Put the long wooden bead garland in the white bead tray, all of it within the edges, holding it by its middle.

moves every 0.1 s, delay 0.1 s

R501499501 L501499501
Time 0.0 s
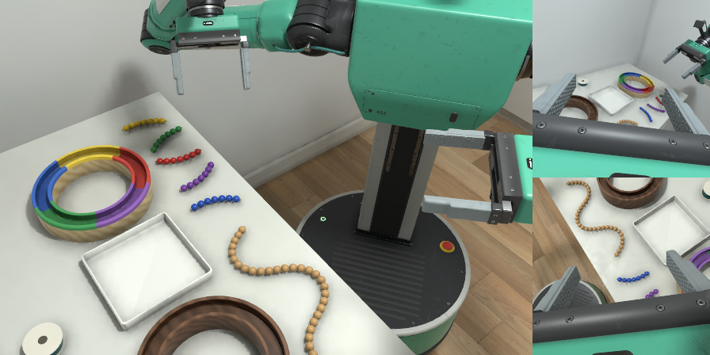C544 R475635443509574434402496482110e436656538 L549610367403508523523498597110e669668374

R502500497
R504502492500499500500
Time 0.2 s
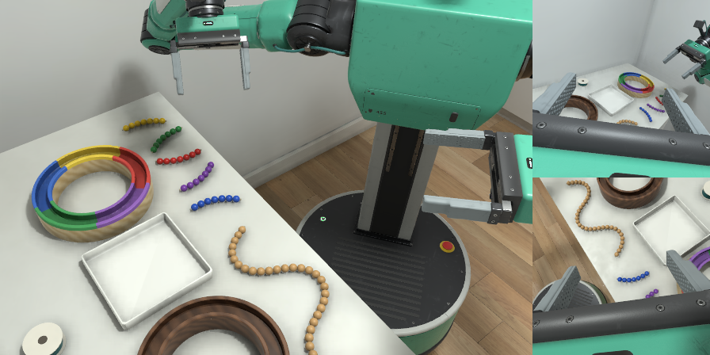C544 R475635442509574434402496482110e436656538 L549610367403508523523498597110e669668374

R507506483500498500500
R511510472500497500500
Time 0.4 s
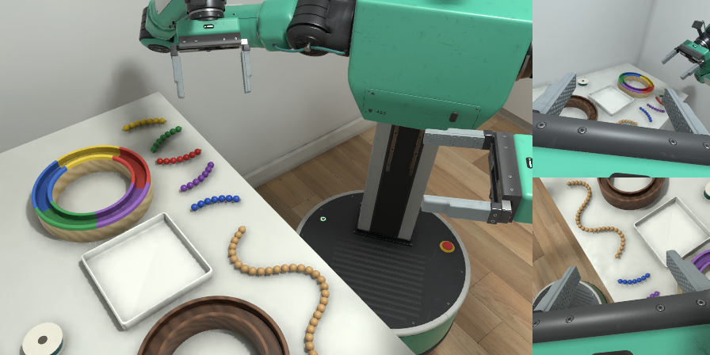C544 R476636440509574434402496481110e435655538 L549610367403508523523498597110e669668374

R515514463501497500500
R517517458501497500500
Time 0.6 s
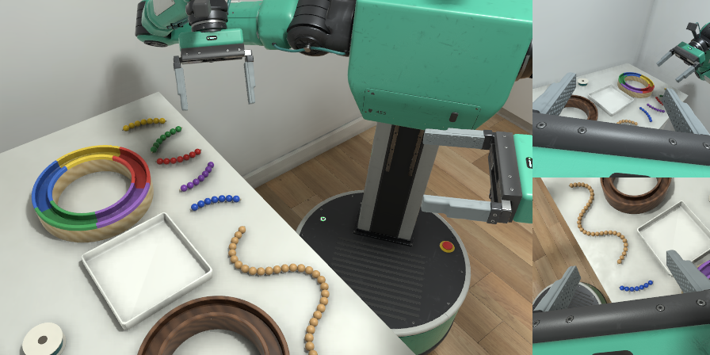C544 R478639433511575434402496479110e434650536 L549610367403508523523498597110e669668374

R519518457501496500500
R520519458500496499460
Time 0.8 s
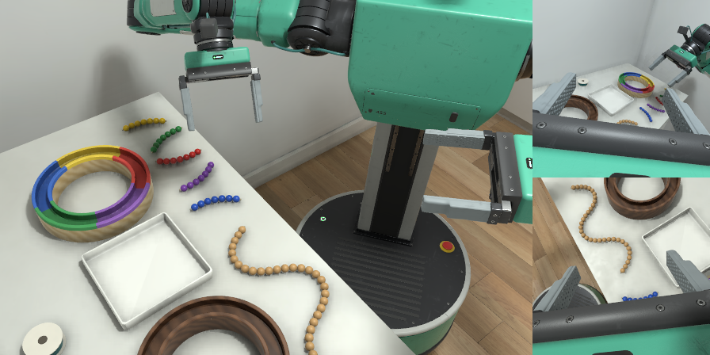C544 R482643423513576436403496477110e431641532 L549611367403508523523498597110e669668374

R522520459500496499460 L502499501
R524521460500496500460
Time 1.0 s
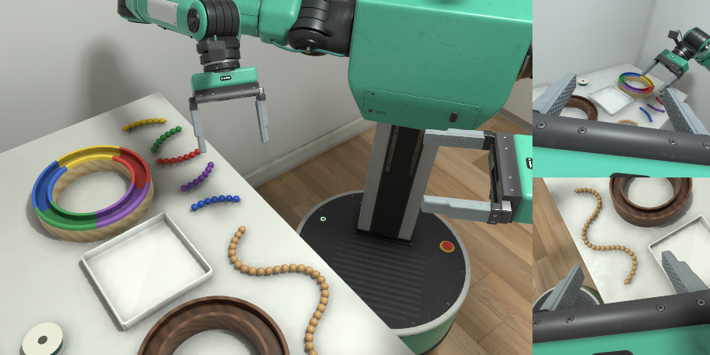C544 R486647414515576437404497474089e429630526 L549611367403508523523498597110e669668374

R526522461500496500466e499453451
R527524464500495499500e502463449
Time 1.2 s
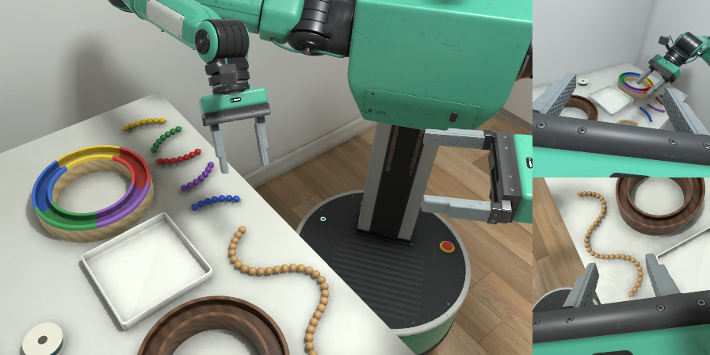C544 R491652405517576438404497471050e428618518 L549610367403508523523498597110e669668374

R529527467501495499500e505468444
R531529471501496500500
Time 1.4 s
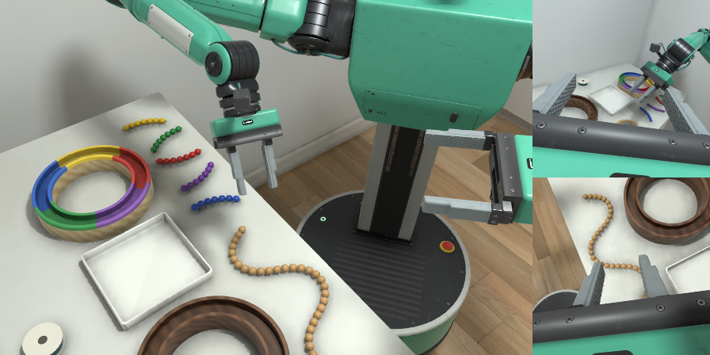C544 R497657398519577439406498467044e429610507 L549611367403508523523498597110e669668374

R533532476500496500500
R534534482500496499500e514482445
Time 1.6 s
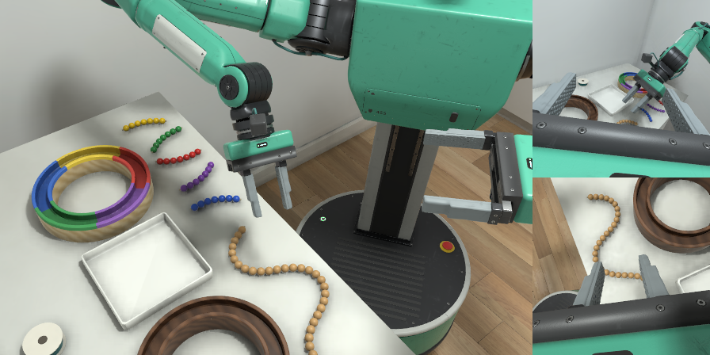C544 R503664392521577440406498465044e430604495 L549611367403508523523498597110e669668374

R533537490500496499500e517482448
R531539497500496499500e516490452
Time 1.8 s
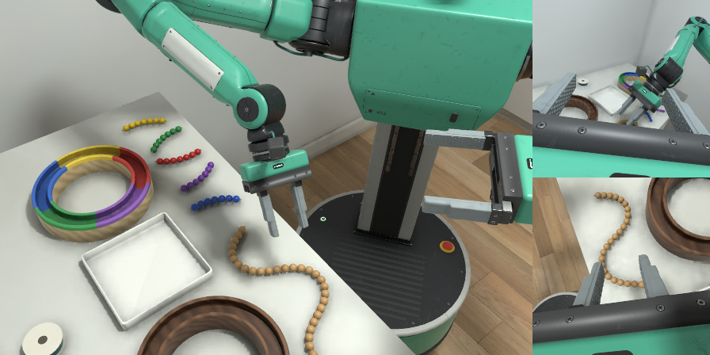C544 R510672388523577441408499462044e433600483 L549611367403508523523498597110e669668374

R528540504501496499500e514500457
R523537509501496500500e508513466
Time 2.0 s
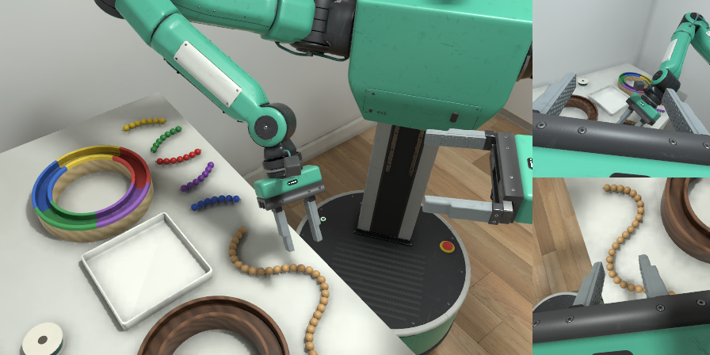C544 R517681388525578442409499459044e437597473 L549610367403508523523498597110e669668374

R517529510500497500500e502518477
R511519508500498499500e501512486
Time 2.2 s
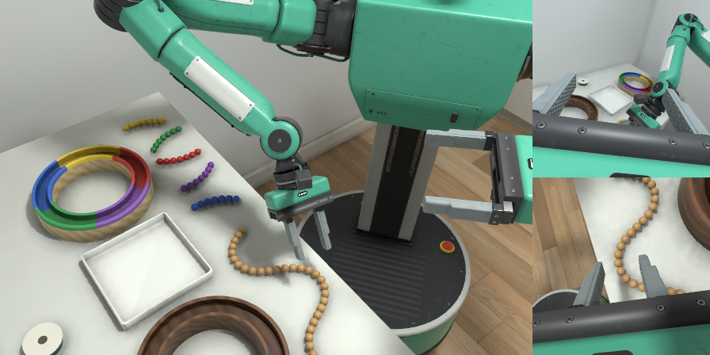C544 R521689389527578444410499457044e439599466 L549611367403508523523498597110e669668374

R506510505e502505492
hold
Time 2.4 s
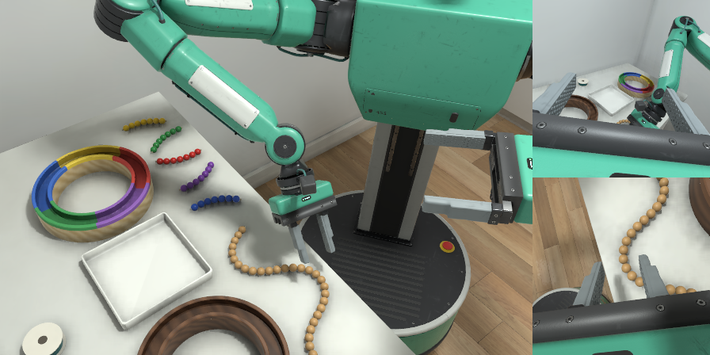C544 R523692391528578444410500456044e439602463 L549611367403508523523498597110e669668374

hold
hold
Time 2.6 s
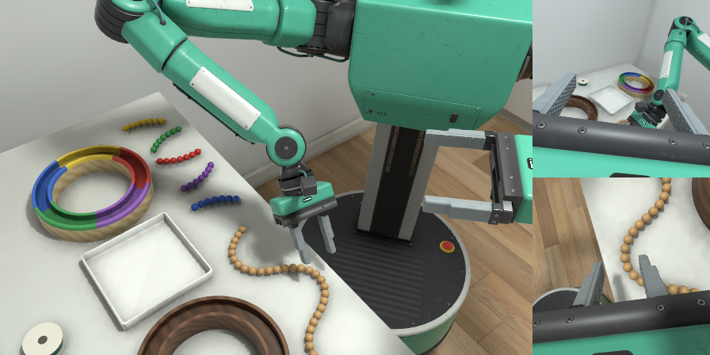C544 R523693391528578444410500456044e439603462 L549611367403508523523498597110e669668374

R500499501
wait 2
R501499502
hold
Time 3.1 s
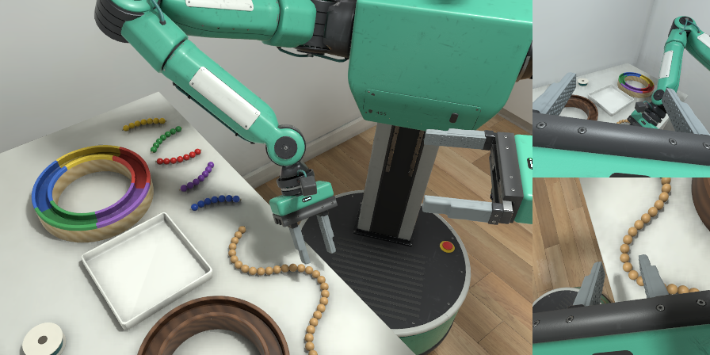C544 R523692391528578444410500456044e439603463 L549610367403508523523498597110e669668374

hold
R500499500
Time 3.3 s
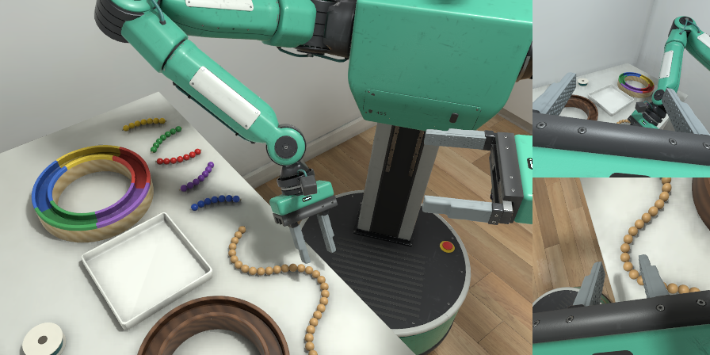C544 R523692391528578444410500456044e439603463 L549610367403508523523498597110e669668374

R501501498
R503505495
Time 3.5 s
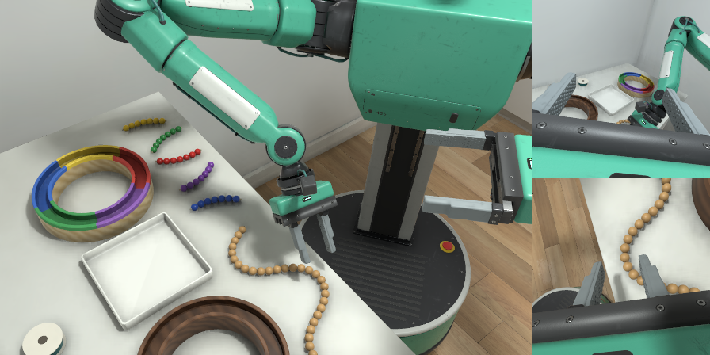C544 R523692391528578444410500456044e439603463 L549610367403508523523498597110e669668374

R504512490
R505517487500500501500
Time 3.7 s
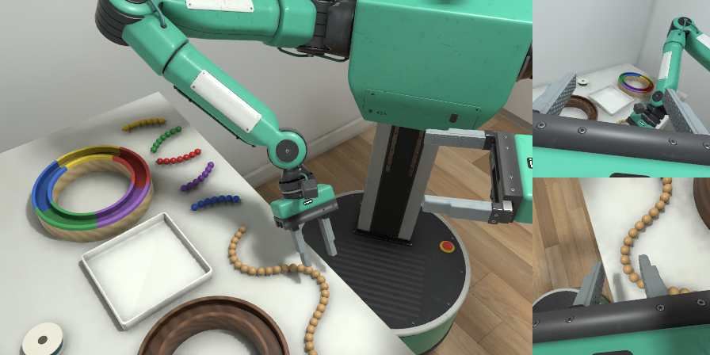C544 R524694389528578444410500456044e439603461 L549610367403508523523498597110e669668374

R504520489e511504476
R503520493e513496477
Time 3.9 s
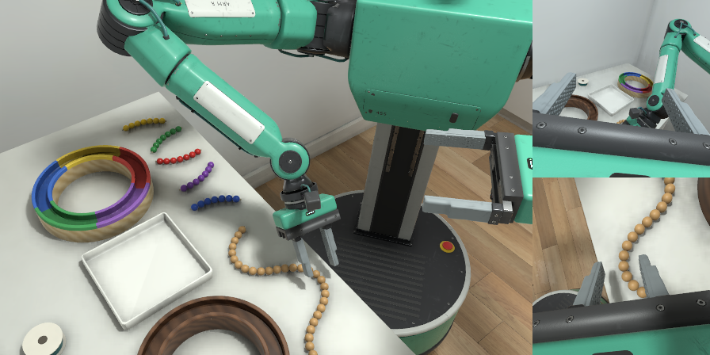C544 R525698386527578444410500456044e440606457 L549611367403508523523498597110e669668374

R502515497e512495482
R501510500e508497488
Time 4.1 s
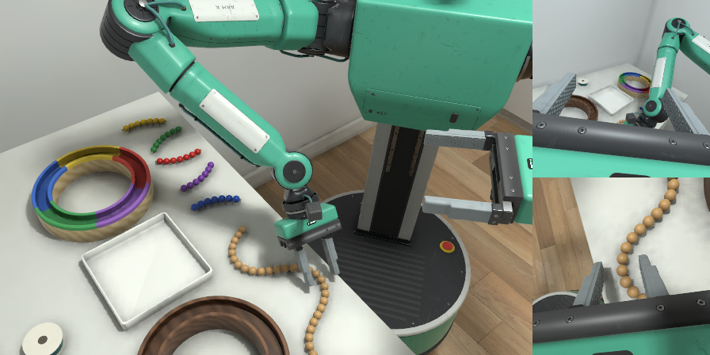C544 R525703385527578444410500456044e443605452 L549611367403508523523498597110e669668374

R500505501e504498494
hold
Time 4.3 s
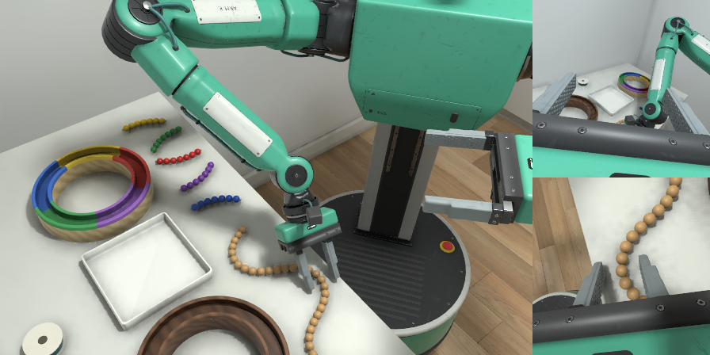C544 R525705385527578444410500456044e445605450 L549610367403508523523498597110e669668374

hold
R500499501500499500460
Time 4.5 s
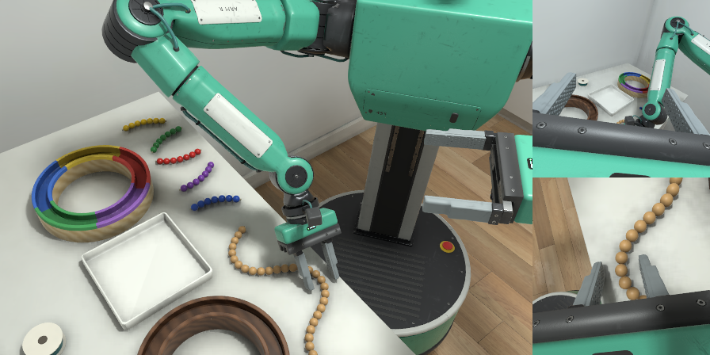C544 R525705385527578444410500456044e445605449 L549611367403508523523498597110e669668374

R500499501500499500460
R500499501500500500460
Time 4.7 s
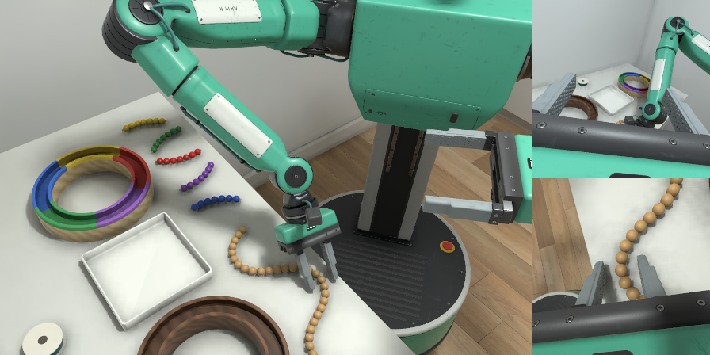C544 R525705385528578444411500455029e445605450 L549610367403508523523498597110e669668374

hold
hold
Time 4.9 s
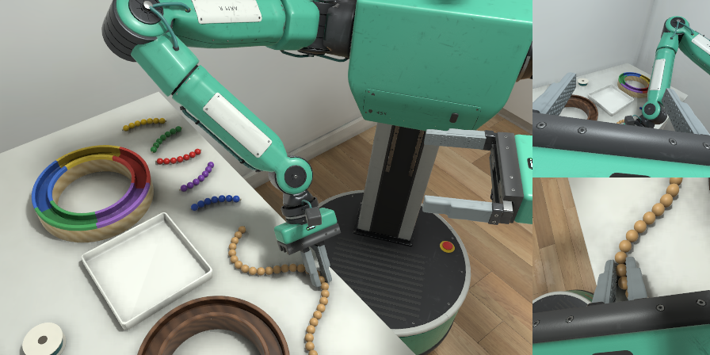C544 R525705385528578444411500455013e445604450 L549610367403508523523498597110e669668374

hold
R501494501
R501486500500501500500
R500474500499503500500
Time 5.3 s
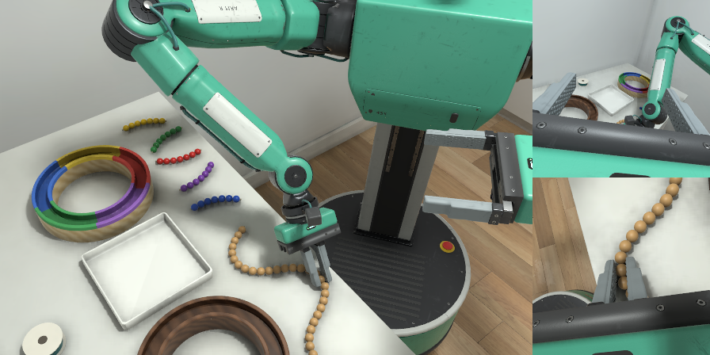C544 R525704385528578444411500455013e445604450 L549611367403508523523498597110e669668374

R500463501499504500500
R499453501499505500500
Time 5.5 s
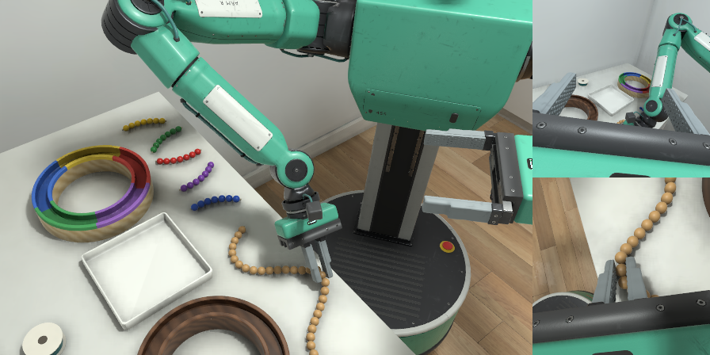C544 R525699385527578443410500457013e446600451 L549611367403508523523498597110e669668374

R499446500500507501500e508462521
R497444500500509501500e507464525
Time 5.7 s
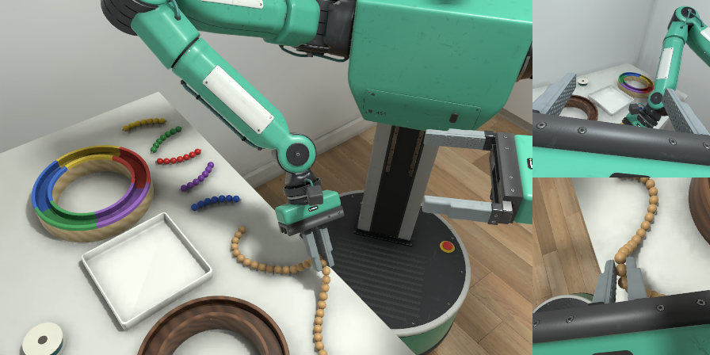C544 R525689385525577442408500460013e447592456 L549610367403508523523498597110e669668374

R495444501499509500500e503472528
R492444501498510500500e496484530
